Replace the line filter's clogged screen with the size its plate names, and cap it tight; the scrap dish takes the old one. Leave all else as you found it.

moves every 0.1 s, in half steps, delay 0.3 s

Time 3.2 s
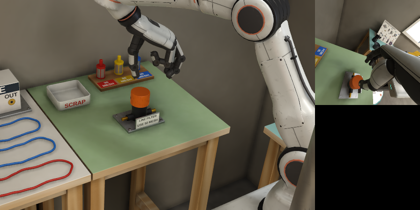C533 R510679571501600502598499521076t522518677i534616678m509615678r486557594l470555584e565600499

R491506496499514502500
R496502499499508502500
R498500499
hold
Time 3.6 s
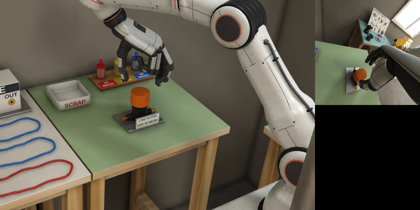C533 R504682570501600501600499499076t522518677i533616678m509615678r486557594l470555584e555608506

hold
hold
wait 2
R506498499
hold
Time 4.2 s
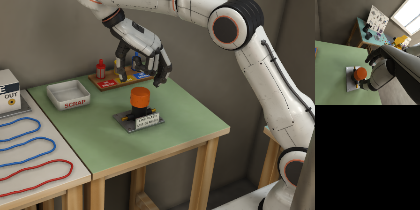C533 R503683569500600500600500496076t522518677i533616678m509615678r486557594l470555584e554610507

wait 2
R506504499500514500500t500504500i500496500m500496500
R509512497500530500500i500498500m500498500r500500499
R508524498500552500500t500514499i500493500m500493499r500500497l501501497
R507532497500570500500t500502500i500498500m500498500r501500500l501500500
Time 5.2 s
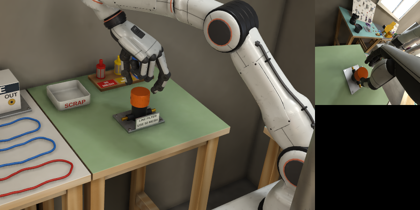C533 R504688569501600500592500461061t522527676i533610678m509610678r486557592l470556583e552615513

R503514499501574503500
R503510499501572503500
R503504499501562503500
R503498499499544504500
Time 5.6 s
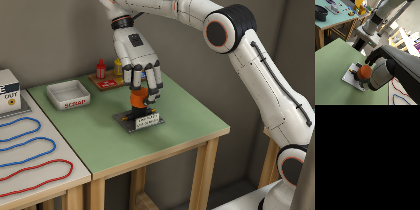C533 R504695569501600500551499414069t521521677i533611678m509612678r486557594l469555584e555619522

R503496499499524504500
hold
hold
hold
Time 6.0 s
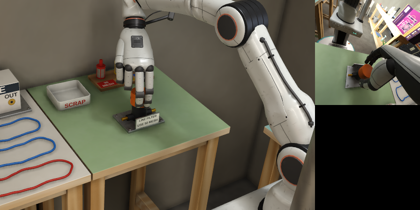C533 R505697569501600500508500400069t522521677i533611678m509612678r486557594l469555585e561616523

R501498498502498501500t500505500i500495500m500496500
R501498498500496500500t500506500
R501498498500494500500i500495500m500496500
R503500499500494500500t500504500i500494500m500496500
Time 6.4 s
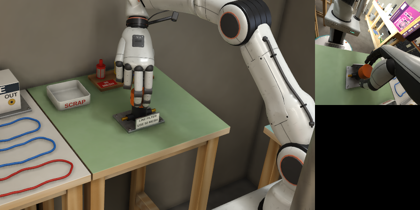C533 R505696569500600500505500400069t521521677i533611678m509612678r486557594l469555584e562615523

R503500499500494500500t500504500m500496500
R503498499500494500500t500504500i500494500m500496500
R501498498500494500500t500499500i500494500m500496501
R501498498500492500500i500499500m500496501
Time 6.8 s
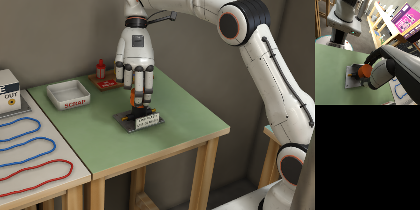C533 R504696569500600500508500400057t522527677i533604678m509606678r486557594l469555585e561615523

R503498499500480500500m500495500
R503498499500462500500t500508499i500494499m500497499
R503500499500444500500t501523495i499487497m500491496r500500497l501501497
R503500499500428500500t502536491i498481495m500485494r500500496l501501496
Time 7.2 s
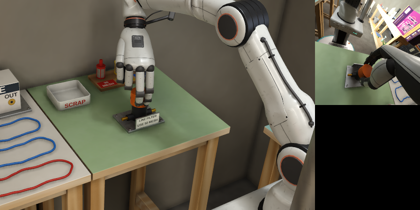C533 R504696569500600500513500401052t522527677i533600679m509602678r486557594l469555585e560616523

R501500498501416498500t500539489i498481495m500483494r500500496
R501500498501406498500t497539489i498480495m500482494r500500496l501501496
R504500498501394498500r500500496
R504500498501392498500r500501496l501501497
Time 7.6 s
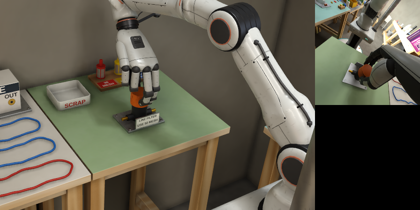C533 R504696569499600500550500414047t526530676i534598678m508600677r486557591l470556582e555619522

R503500495501390498500m500483494r500501496l500501497
R503500495501390498500
R504500493501394498500t499540488i497482495r500501496l500501497
R504500493501394498500
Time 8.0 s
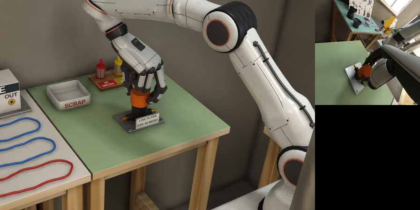C533 R504696569499600500595501470047t524529677i534596678m509599677r486557586l470557578e552614512

R507502493500394500500r499501497l500501497
R507502493500396500500
R510502492500400500500t501540488r499502498
R510502492500402500500
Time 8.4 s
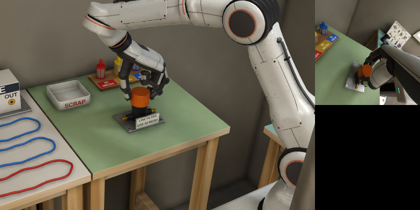C533 R504696570500600500587500549047t524529677i534596678m509599677r486559582l469559574e562601498

R510502492500404500500
R509504494499416502500
R511504495499426502500
R511504495499434502500
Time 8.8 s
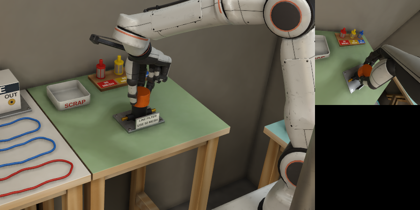C533 R503696569500600500527500596047t527530677i535598678m509599677r485560579l469559572e580591487

R511504495499458502500
Rt498537489i497478494r500501500
hold
hold
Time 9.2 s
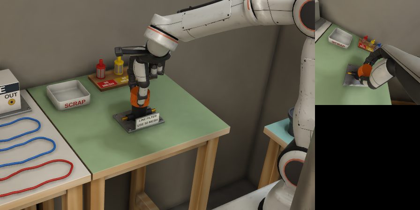C533 R503696569501600501470500595047t527531676i535598678m509600677r485560579l469559572e592588481

R511502498497504501500t498521495i498488497m500490497
R511502498497506501500t500502500i500499500m500499500r500499500
R509502497498510499500t500499500i500501500m500501500
R509500497498516499500t500499500i499501500m500501500
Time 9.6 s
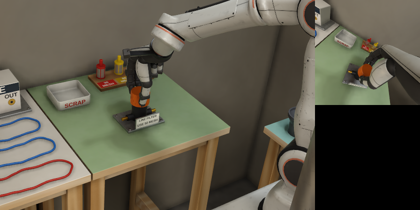C533 R503696569500600501463499593047t527531676i535598678m509600677r486561579l469559572e593588481

R507502497498528499500t499498500i499501500m500501500
R506502499500542500500t499497500i499501500m500501500r500501500
R504502498500566500500t498493500i499507499m500507500r500499502l500499502
R503500499499586497500t496494500i498509499m500508500r500498509l501497508
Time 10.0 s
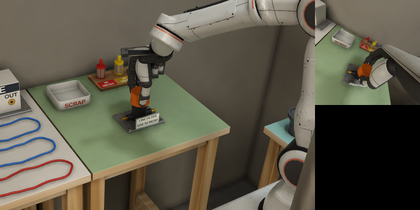C533 R504696569500600500470500595051t528530677i536602679m509603678r486560580l469559572e593588481

R500498500499596497500t496497500i498506499m500504500r500499507l500499506
R500500500499598497500t496499500i499501500r500499504l500499503
R500500500499598497500t498500500r500500503l501498504
R500502500499602497500l502498504
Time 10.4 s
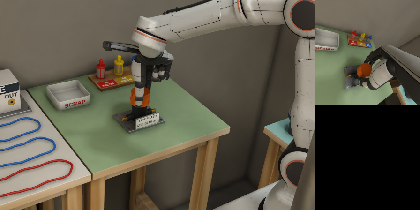C533 R505696569499600500517500599064t525524677i534609678m509609678r486559583l469558575e584590485

R500500500499606497500i500499500r500500503l501499504
R500502500497606498500r500500503l501500503
R503502499498608499500r500500503l500500502
R503502499498608499500r500499502
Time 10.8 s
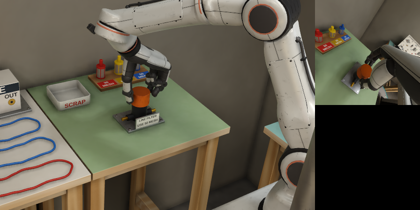C533 R505696569499600501580500560066t522523677i533610678m509609678r486558589l470555582e566598495

R503500499497606501500
R503500502497606501500r500499501
R503500502499600502500
R503500499499594502500
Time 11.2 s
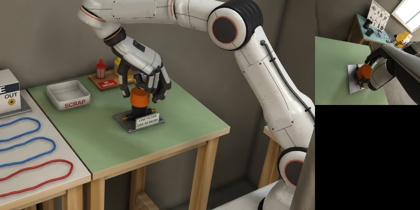C533 R504696569501600501599500484065t522523677i533610678m509609678r486558593l470555584e553612509

R503498499498586503500
R503498499498584503500
R504498501499580504500
R503496499501564503500
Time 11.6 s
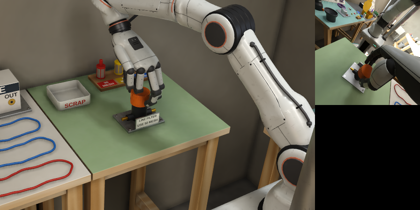C533 R504696569501600501561500421065t522523677i533610678m509609678r486557594l470555584e553619520

R502494501499534504500
hold
hold
hold
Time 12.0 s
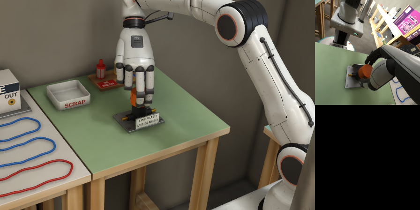C533 R505696569502600500508500400065t522523677i533610678m509609678r486557594l470555584e561616523

R503498499500498500500t499505500i500495500m500495500
R503500499500496500500
R501500498500494500500t500505500i500496500m500495500
R503498499500494500500t500504500i500496500m500495500
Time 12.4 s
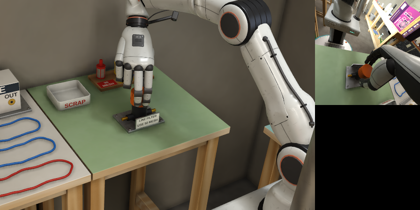C533 R504696569500600500504500400065t522523677i533610678m509609678r486557594l470555584e562615523

R503498499502494501500t500504500i500496500m500495500
R501498498500494500500t500499500i500496500m500499500
R501498498500494500500i500496500
R503498499500492500500i500496500
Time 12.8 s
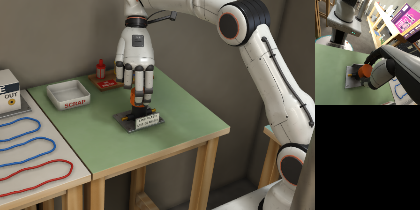C533 R505696569500600500508500400054t521528677i533604678m509603678r486557594l470555584e561616523

R503498499500478500500t500507499i500498500m500496499
R503498499500462500500t501522496i499491498m499489497r500501497l501501497
R503500499500444500500t502535491i498485496m499483494r500500496l501501496
R503500499500428500500t503538489i498482495m499481493r500500496
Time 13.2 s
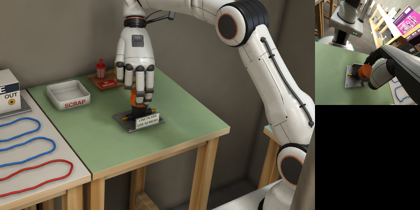C533 R504696569500600500513500401053t522527677i533600678m509602678r486557594l470555584e561616523

R501498498501416498500t503539489i498482495m500481493r500500496l501501496
R502500497501404498500r500500496
R502500497501396498500m500481494r500501496l501501497
R503500495501390498500r500501496l500501497
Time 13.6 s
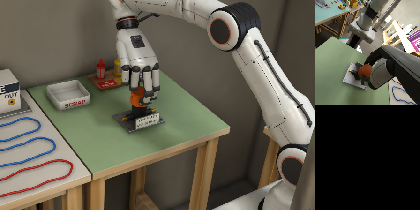C533 R504696569499600500551500414047t522531676i533598678m508600678r486557590l470556581e555619522

R503500495501392498500
R505500496501392498500r499501496l500501497
R505500496501390498500
R506500494501390498500t500540488m499483494r499501497l500501498
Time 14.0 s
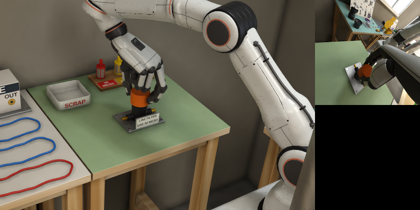C533 R504696569499600500596501472047t523530677i533598677m509599677r486558585l470558576e553613511

R506502494501394498500
R506502494500398500500t499540488r500502498l500501499
R509502494500400500500
R509502494502400501500
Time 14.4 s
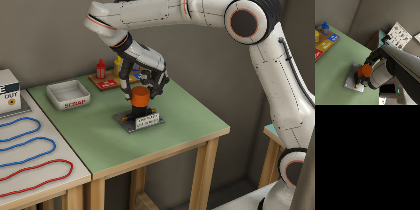C533 R504696569499600500586501552047t524530677i533598677m509599677r486559581l469559573e563600497

R509502494501404503500
R511502495501416503500t497539488r499501499
R511504495501430503500
R511504495499438502500
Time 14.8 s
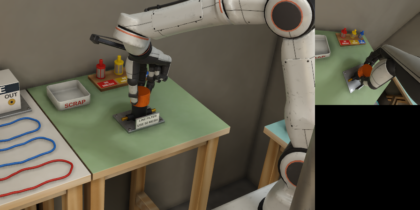C533 R503696569501600500526500597047t524530677i533598677m508599677r486560580l469560572e581591486

R512502496499452502500
R511502498499476502500t498537489m500481494r500501500
hold
hold
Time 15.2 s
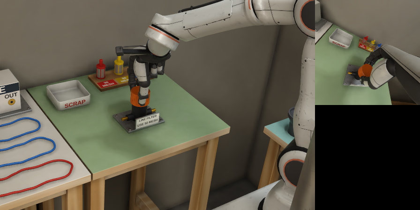C533 R503696569500600500469500595047t523532676i533599678m508601678r485561579l469560572e592588481

R510502499498504499500t498530492i498484496m500484495
R508502498498506499500t499511498i499494499m500494499
R508502498500510500500t500499500i500501500m499500500
R507500500500514500500i500501500m500501500
